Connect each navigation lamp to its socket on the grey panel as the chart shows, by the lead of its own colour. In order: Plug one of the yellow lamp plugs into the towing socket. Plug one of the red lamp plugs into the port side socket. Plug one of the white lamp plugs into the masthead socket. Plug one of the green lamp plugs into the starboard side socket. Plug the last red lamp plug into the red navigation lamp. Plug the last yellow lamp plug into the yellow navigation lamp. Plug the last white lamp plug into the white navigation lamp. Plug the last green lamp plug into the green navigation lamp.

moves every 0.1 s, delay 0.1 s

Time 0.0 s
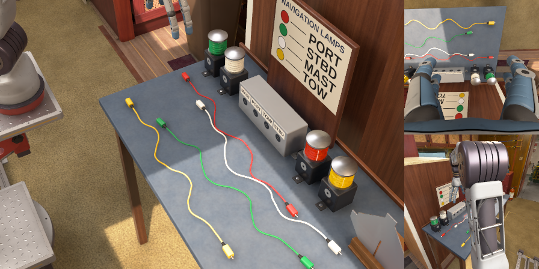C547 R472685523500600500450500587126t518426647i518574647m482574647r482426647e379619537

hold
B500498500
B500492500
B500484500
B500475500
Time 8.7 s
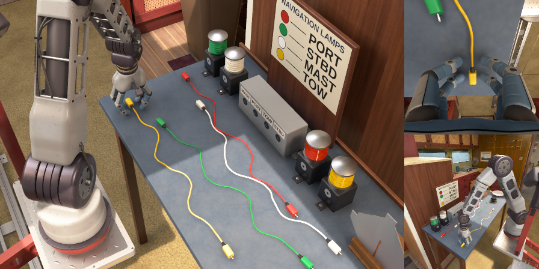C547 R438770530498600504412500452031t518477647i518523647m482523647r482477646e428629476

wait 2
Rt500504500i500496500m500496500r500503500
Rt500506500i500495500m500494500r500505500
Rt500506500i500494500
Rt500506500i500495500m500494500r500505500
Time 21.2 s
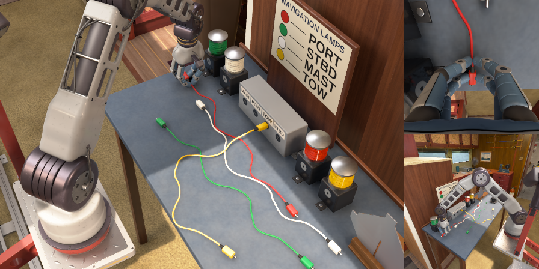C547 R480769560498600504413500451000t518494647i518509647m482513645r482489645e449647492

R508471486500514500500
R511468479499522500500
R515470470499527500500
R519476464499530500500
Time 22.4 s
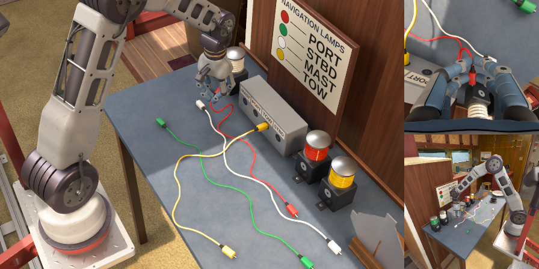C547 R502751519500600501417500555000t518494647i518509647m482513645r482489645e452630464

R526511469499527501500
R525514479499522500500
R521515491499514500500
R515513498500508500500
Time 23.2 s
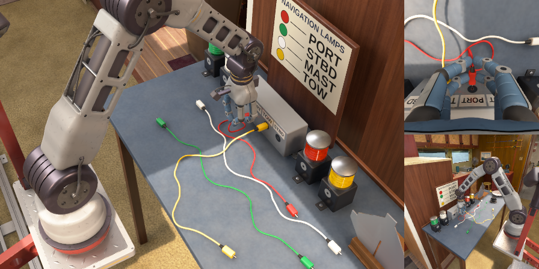C547 R518759505499600500450499587000t518494647i518509647m482513645r482489645e463634461

hold
R501501501499499500500
R503501501499498500500
R505501502499497501500
R506500502
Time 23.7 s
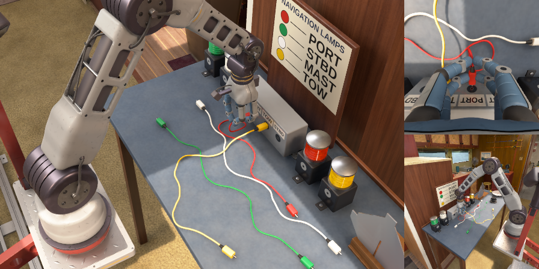C547 R519759506499600499448500585000t518494647i518509647m482513645r482489645e464634462

R506500503
R505499502
R505500503
R505500503
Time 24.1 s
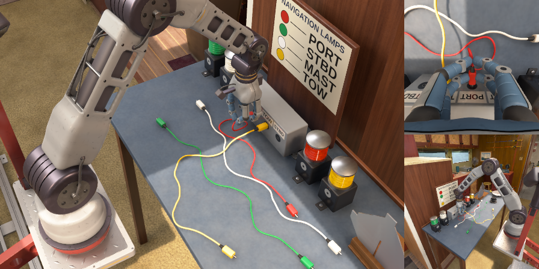C547 R521759507499600499447500585000t518494647i518509647m482513645r482489645e465635463

R506500503
R507500504
R508500504
R509500505
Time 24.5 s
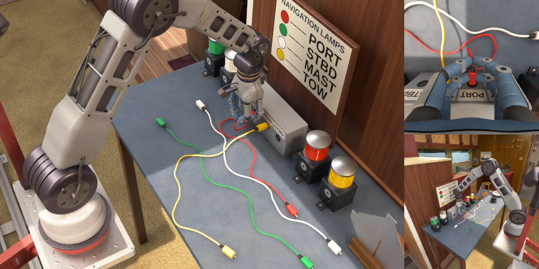C547 R522759508498600498447500585000t518494647i518509647m482513645r482489645e466636463

R509500505
R509500505
R511500507
R501501500500500500500
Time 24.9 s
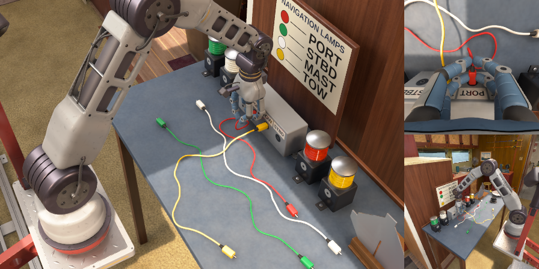C547 R523759508497600498447500585000t518494647i518509647m482513645r482489645e467637464

R500500500501500499500
hold
hold
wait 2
R500500500500500499500
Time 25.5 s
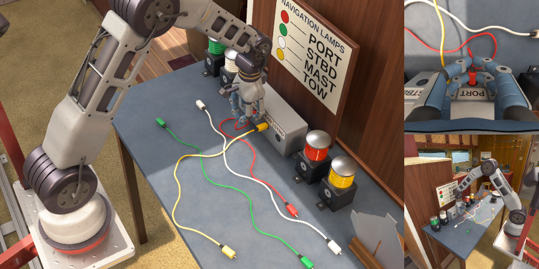C547 R523759508498600499447500585000t518494647i518509647m482514645r482489645e467637463

R498500499
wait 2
R499500500i500456467r500539474
Rt500522485i500467478m500470483r500528483
R500500500t500499496i500494494m500493496r500505496
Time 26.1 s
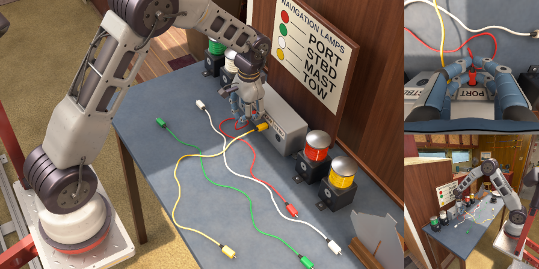C547 R523759508499600499447500585000t518494647i518509647m482513645r482489645e466636463

R498499499t500482499i500514499m500510501r500488501
R491494493t500480500i500519501m500513502r500485502
R484487486t500483501i500520502m500514502r500485502
R482482473t500494500i500509501m500507501r500493501
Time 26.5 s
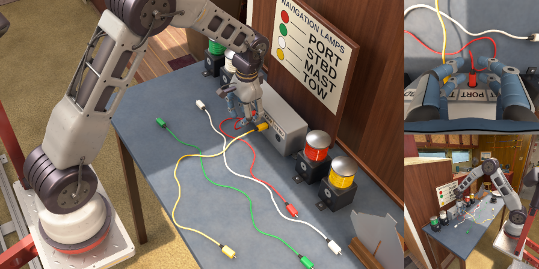C547 R520757506499600499447500585030t518476646i518522646m482523646r482477646e465635462

R485481461500503500500i500502500m500502500r500499500
R495484450500514500500t500501500m500499500
R508490445500525500500
R518495444500530499500i500499500
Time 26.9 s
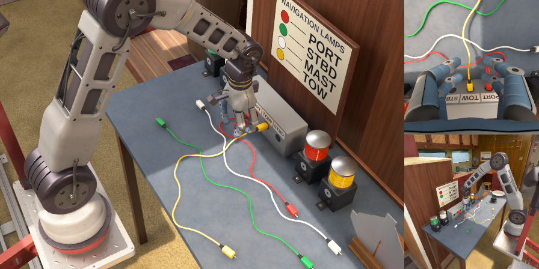C547 R518750485499600500464500593037t518474646i518527647m482526647r482474647e457626448

R523498445500531499500
R525500446500531499500
R526500446499531499500
R526500446499531499500
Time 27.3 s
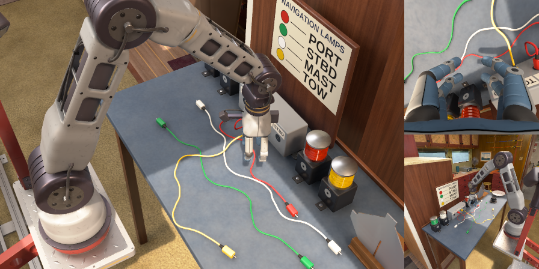C547 R527750465500600500504500600036t518474646i518526647m482526647r482474647e459626441

R526500446499531499500
R526500446499531498500
R526500447499530498500
R527501447499530499500
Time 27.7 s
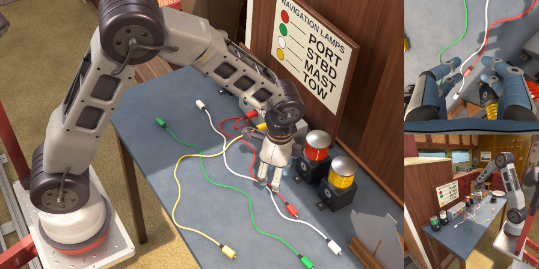C547 R538749443502600499548500588036t518474646i518526647m482526647r482474647e464627432

R527502447498530499500
R529506448498527499500
R531512452499522499500
R530519461499513500500
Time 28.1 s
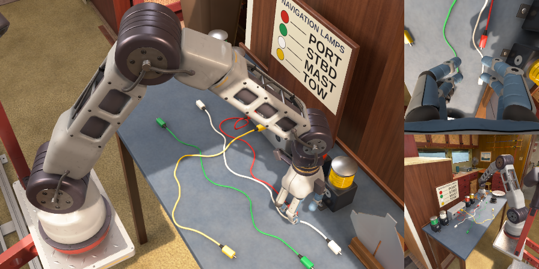C547 R553752418502600497581500559036t518474646i518526647m482526647r482474647e476634422

R527522473
R521522485
R515518493500500499500
R508510498
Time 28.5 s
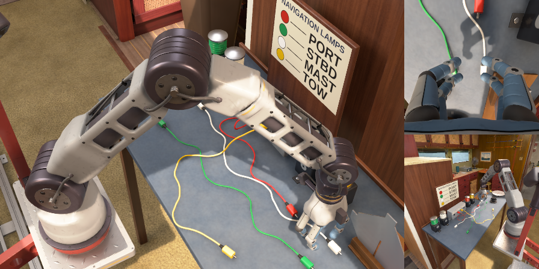C547 R562760411501600497583501555036t518474646i518526647m482526647r482474647e484640418

hold
R500500500
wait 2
Rt500496500i500504500m500504500r500496500
R500501500t500493500i500507500m500507500r500493500
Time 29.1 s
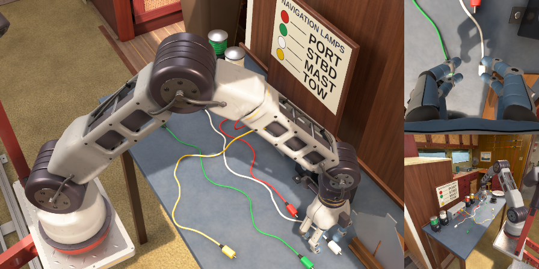C547 R563762410502600497583500555036t518474646i518526647m482526647r482474647e487642418

R500505500500499500500t500490500i500510500m500510500r500490500
R500509499t500490500i500511500m500511500r500489500
R500513499500499500500t500489500i500512500m500512500r500488500
R500515500
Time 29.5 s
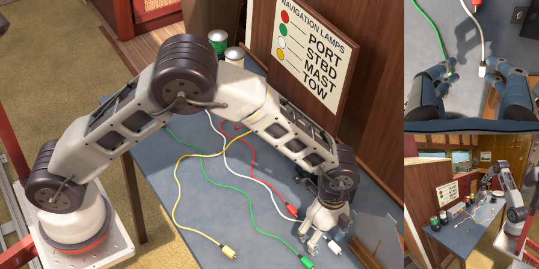C547 R563764410502600497583500556056t518464646i518536647m482536647r482464647e487643418

R501514500
R500510500
R500505500
hold
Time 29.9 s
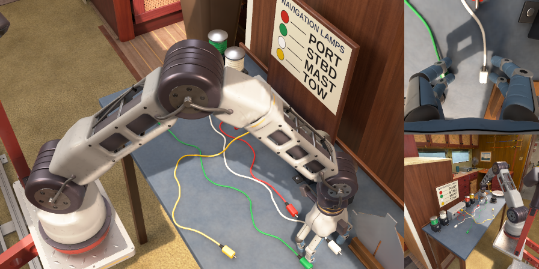C547 R563769410502600497583500556071t518456646i518544647m482544647r482456647e490646417

hold
R500500500
Rt500502500i500499500m500499500r500502500
Rt500505500i500495500m500495500r500505500
Rt500505500
Rt500505500i500495500m500495500r500505500
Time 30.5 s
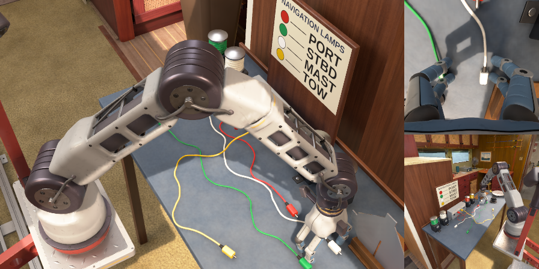C547 R563770410502600497583500556068t518458646i518543647m482543647r482458647e490646417

Rt500505500i500495500m500495500r500505500
Rt500505500i500495500m500495500r500505500
Rt500505500i500495500m500495500r500505500
Rt500505500i500495500m500495500r500505500
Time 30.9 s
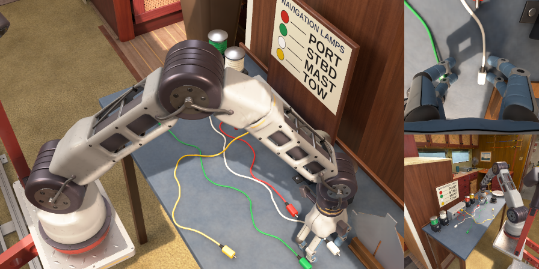C547 R563770410502600497583500556054t518465646i518536647m482536647r482464647e490646417

Rt500505500i500495500m500495500r500505500
Rt500505500i500495500m500495500r500505500
Rt500505500i500494500m500494500r500505500
Rt500505500i500494500m500494500r500505500
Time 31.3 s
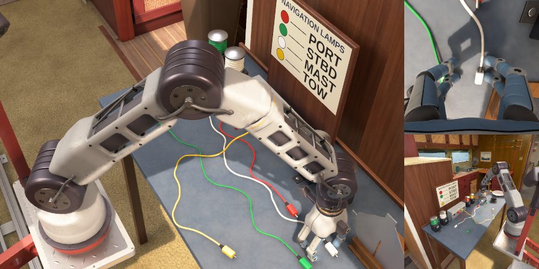C547 R563770410502600497583500556042t518472646i518530647m482530647r482470647e490646417

Rt500505500i500494500m500494500r500505500
Rt500505500i500494500m500494500r500505500
Rt500505500i500494500m500494500r500505500
Rt500504500i500494500m500494500r500505500
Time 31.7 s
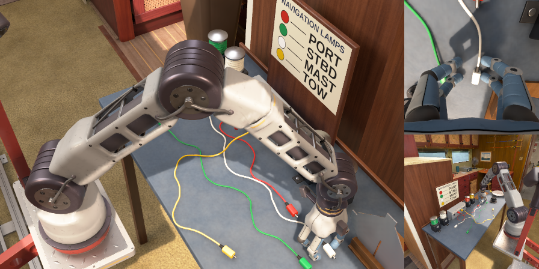C547 R563770410502600497583500556029t518478646i518523647m482523647r482476647e490646417

Rt500504500i500494500m500494500r500505500
Rt500504500i500494500m500494500r500505500
Rt500504500i500494500m500494500r500505500
Rt500504501i500494500m500494500r500505500
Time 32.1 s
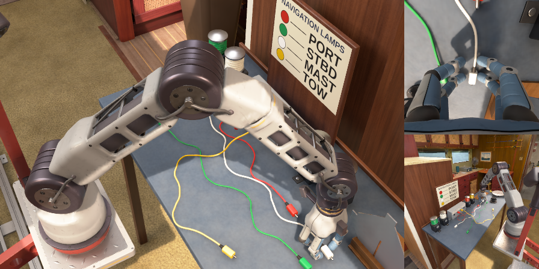C547 R563770410502600497583500556018t518483646i518517647m482517647r482481647e490646417

Rt500504501i500494500m500494500r500505500
Rt500505500i500494500m500498500r500501500
Rt500506499i500493499m500499499
Rt500506499i500493499
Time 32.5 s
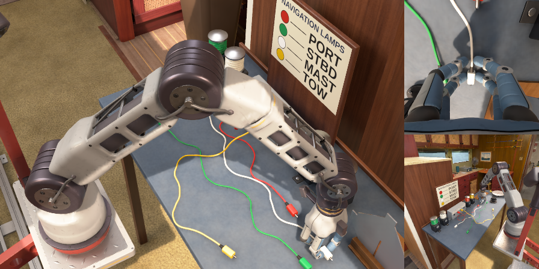C547 R563769410502600497583500556006t518488647i518511647m482513648r482484647e490646418

Rt500505500i500493499
Rt500506499i500493499
Rt500508497i500488495m500489496r500512496
Rt500520489i500471483m500471486r500529486
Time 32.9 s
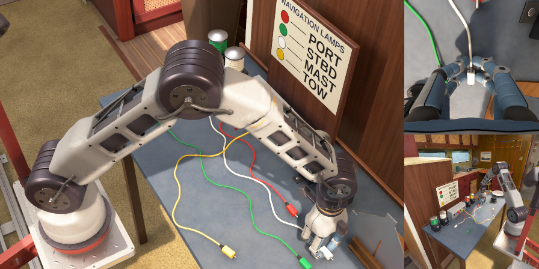C547 R563769410502600497583500556001t518491648i518508648m482514647r482483647e490646417

Rt500531480i500458468m500459473r500542474
Rt500533477i500454463m500456468r500544469
Rm500457469r500544470
Rt500532478i500455464r500543470
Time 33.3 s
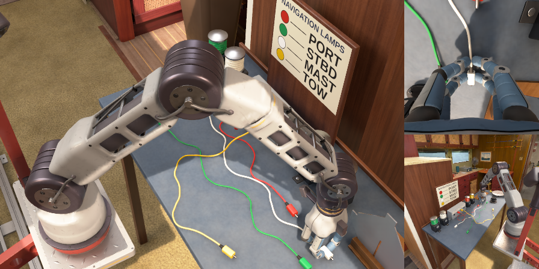C547 R563769410502600497583500556000t518492647i518508648m482511646r482486646e490646417

hold
hold
R498490503
R496478508500498500500
R492466516500493500500
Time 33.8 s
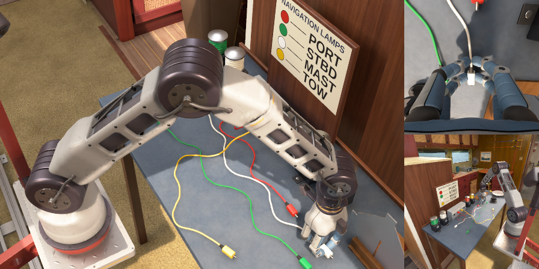C547 R563767411502600497583500556000t518492647i518508648m482511646r482486646e489645418

R487463525500487500500
R480466537500482500500
R476474545500479501500
R473485551500479501500
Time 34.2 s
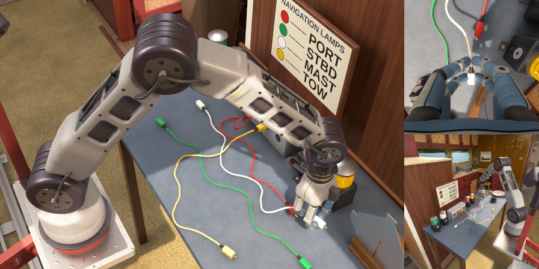C547 R556753423503600497569500572000t518492647i518508648m482511646r482486646e479636423

R472493553501479501500
R471498554501479501500
R471500554501479501500
R471501554500479501500
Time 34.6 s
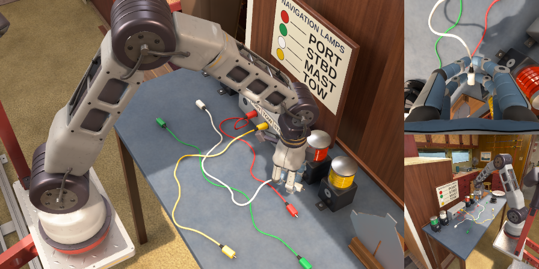C547 R542750448503600498540500592000t518492647i518508648m482511646r482486646e467629434

R471500554500479501500
R470500554501479501500
R470500554501479501500
R471500554501479501500
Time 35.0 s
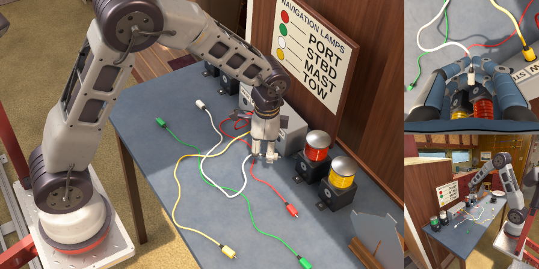C547 R530750468502600499514501599000t518492647i518508648m482511646r482486646e462627441

R471501554500478501500
R471500553500478501500
R471501554501479501500
R473503555501479501500
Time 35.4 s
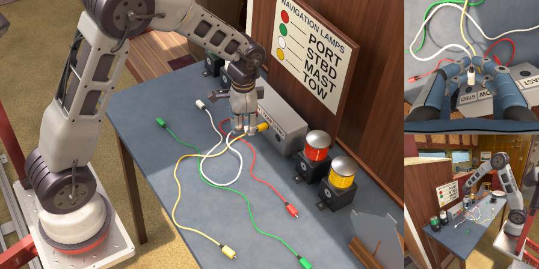C547 R516750493501600499478501598000t518492647i518508648m482511646r482486646e456627452

R477507554500479501500
R486513547500482501500
R495518539501485501500
R503519526501491501500
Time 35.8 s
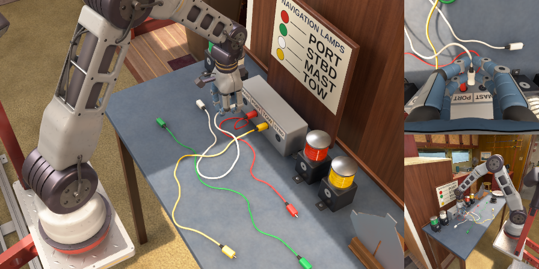C547 R509754512501600499455501589000t518492647i518508648m482511646r482486646e455630461

R507516515
R506509506
R502503501500500500500
R500500499
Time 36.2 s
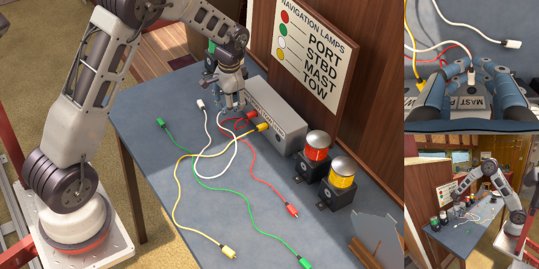C547 R510759518500600499450500587000t518492647i518508648m482511646r482486646e460635467

hold
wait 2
R501499500500499500500
R503498501501498500500
R505498502501497500500
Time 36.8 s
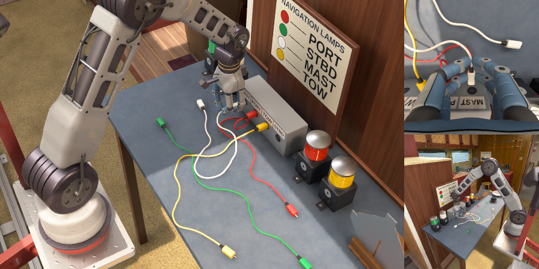C547 R510759517500600499450500586000t518492647i518508648m482511646r482486646e460635467

R505499503
R505500503
R505500503
R505500503
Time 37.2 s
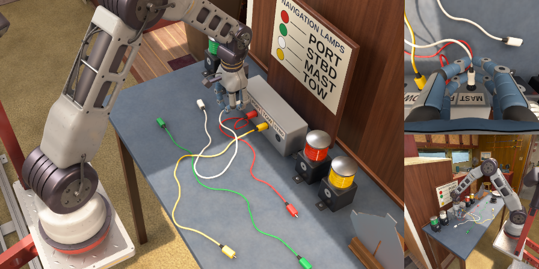C547 R512759519500600500447500585000t518492647i518508648m482511646r482486646e461636468

R505500503
R506500503
R507499504
R507499504
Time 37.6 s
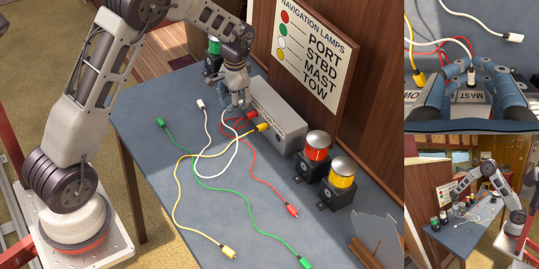C547 R514759520500600500447500585000t518492647i518508648m482511646r482486646e462637469

R508499505
R509499505
R509499505
R510499506
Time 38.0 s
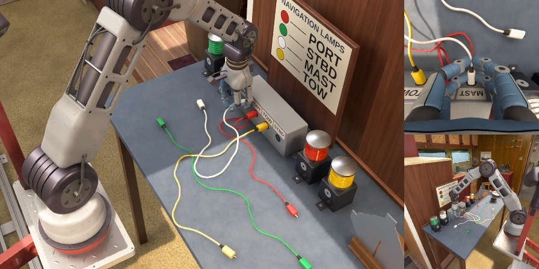C547 R516759520499600499447500585000t518492647i518508648m482511646r482487646e463638469

R512499507
R500500500500500500500
R500500500501500499500
hold
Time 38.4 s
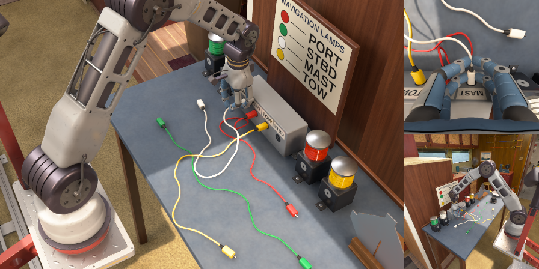C547 R515759520498600499447500585000t518492647i518508648m482511646r482487646e463638469

hold
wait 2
R500499500500500499500
R499499499
R498499499
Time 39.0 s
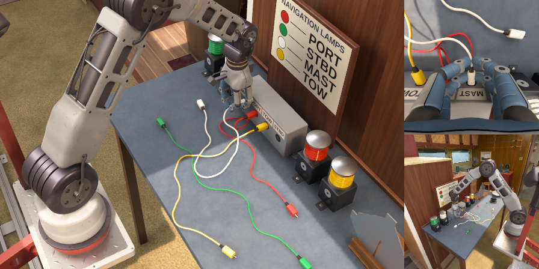C547 R515759520499600500447500585000t518492647i518508648m482511646r482487646e463637469

hold
R499499499
hold
Rt500532479i500455465m500457470r500542471
Rt500521486i500467477m500468480r500532481
R500499500t500500496i500494493m500493495r500508495
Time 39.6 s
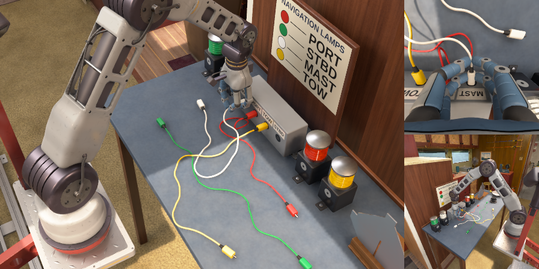C547 R515759520500600500447500585000t518492647i518508648m482512646r482487646e463637469

Rt500484500i500516499m500512500r500490500
R498498499t500482501i500520500m500515501r500487501
R491493494t500484502i500521501m500516501r500486501
R484488486500501500500t500494500i500509500m500508500r500493500
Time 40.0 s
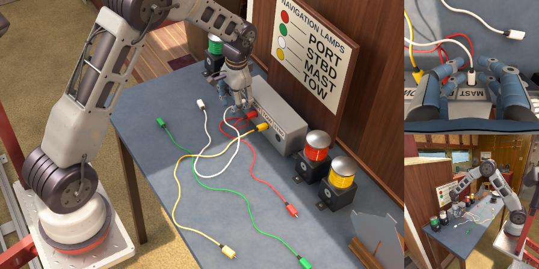C547 R514758519500600500447500585034t518474647i518524646m482525647r482475647e461636468

R481483474500507499500t501500500i500502500m500502500r500498500
R483481462500513499500t500501500m500499500r500501500
R493483450501518500500t500501500
R505489443501520500500m500499500
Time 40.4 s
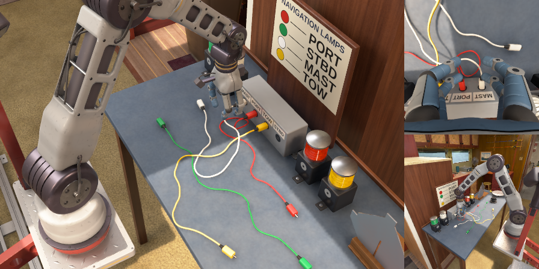C547 R508751507501600500459500591037t518474647i518527646m482527647r482473647e455629460

R515495441500521500500
R520498442499521500500
R523500443499521500500
R523500443499521499500
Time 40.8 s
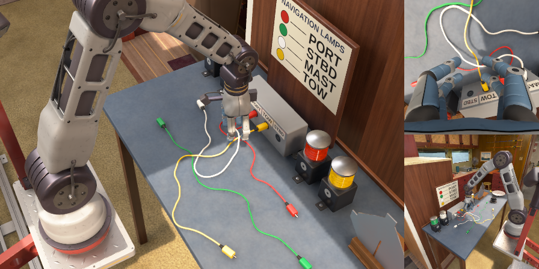C547 R516749479501600501492499600037t518474647i518527646m482526647r482474647e454624445

R523500443499521499500
R523500443500521499500
R523500443500521499500
R523501443499521500500
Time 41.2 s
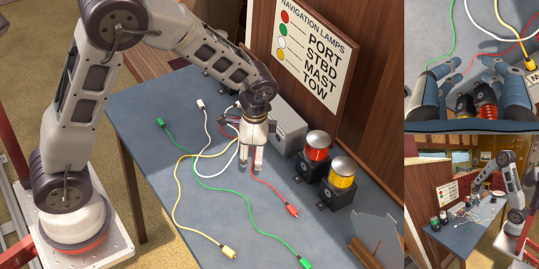C547 R527749455502600501523499597037t518474647i518527646m482526647r482474647e457624435

R523500443499521500500
R524500443499521499500
R524500443499521499500
R524502444499521499500
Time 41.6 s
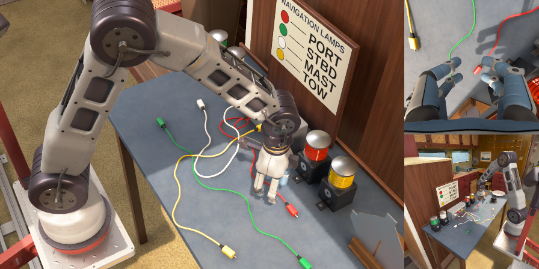C547 R537749431502600500552499585037t518474647i518527646m482526647r482474647e464626427

R523506444499521499500
R521511446499521500500
R518518454499519500500
R513522464499515499500
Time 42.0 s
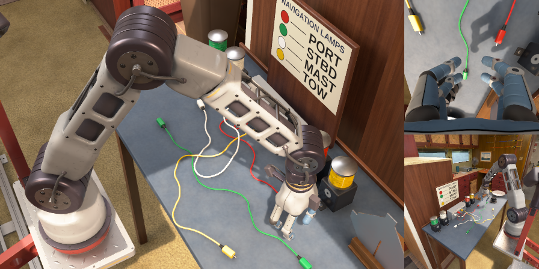C547 R547754409502600498575500566037t518474647i518527646m482526647r482474647e473632418

R508522476499509499500
R505518486
R502511494499501500500
hold
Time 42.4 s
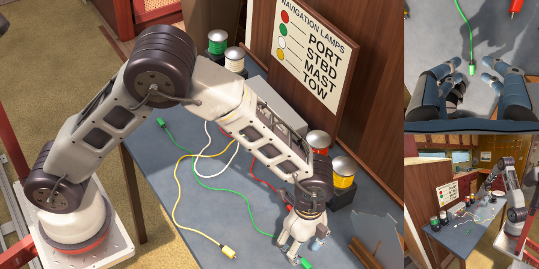C547 R550761402502600498580500560037t518474647i518527646m482526647r482474647e478635414

hold
hold
hold
R501507501500502500500t500504500i500497500m500497500r500503500
R501514502500503500500t500505500i500495500m500495500r500505500
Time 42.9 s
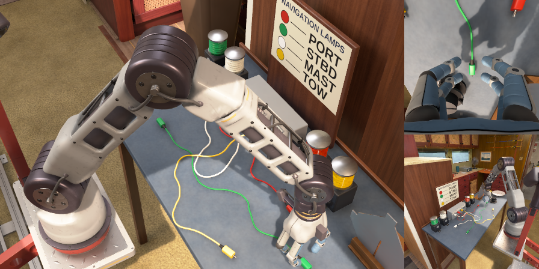C547 R550761402503600497581500559036t518474647i518526646m482526647r482474647e479636414

R500517502t500505500m500495500
R500515501500501500500t500505500i500496500m500495500r500505500
R500512500t500505500i500496500m500495500r500505500
R500508500t500505500i500496500m500495500r500505500
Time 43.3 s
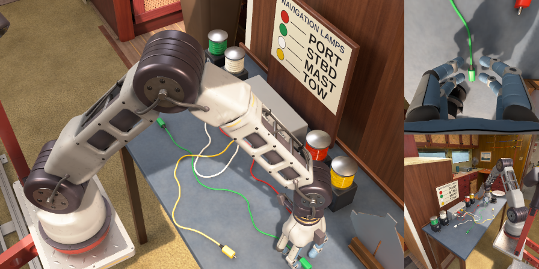C547 R550767403502600497582500557026t518480647i518522646m482521647r482479647e482639414

Rt500505500i500496500m500495500r500505500
Rt500505500i500496500m500495500r500505500
Rt500505500i500496500m500495500r500505500
Rt500505500i500496500m500495500r500505500
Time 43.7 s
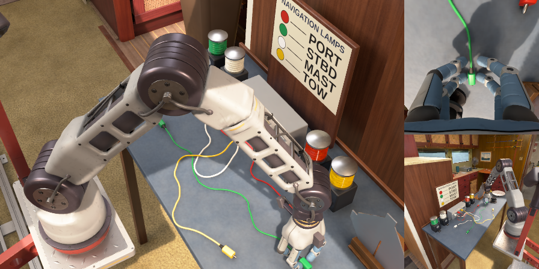C547 R550770403502600497582500557014t518487647i518517646m482515647r482485647e483639414

Rt500505500i500496500m500500499r500500499
Rt500505500i500496500m500500499r500500499
Rt500505499i500495500
Rt500505500i500495500
